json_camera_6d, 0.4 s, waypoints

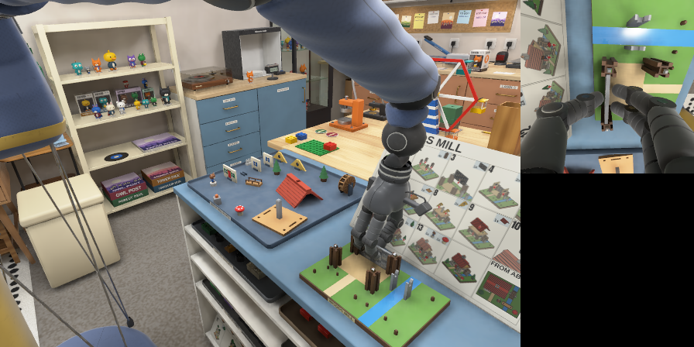R 260 161 740, -3 88 48, -83 25 -50, 11, tips 0 -17 177, 15 17 178, -15 16 178. Camera 544, -7 -90 -43
{"arm": {"position": [0.260, 0.161, 0.740], "rotation": [0.558, 0.412, -0.720, -0.829, 0.248, -0.501], "gripper": 0.011, "thumb": [0.000, -0.017, 0.177], "index": [0.015, 0.017, 0.178], "middle": [-0.015, 0.016, 0.178]}}

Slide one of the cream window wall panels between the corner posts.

{"arm": {"position": [0.246, 0.114, 0.742], "rotation": [0.558, 0.412, -0.720, -0.829, 0.248, -0.501], "gripper": 0.011, "thumb": [0.000, -0.018, 0.177], "index": [0.015, 0.017, 0.178], "middle": [-0.015, 0.017, 0.178]}}
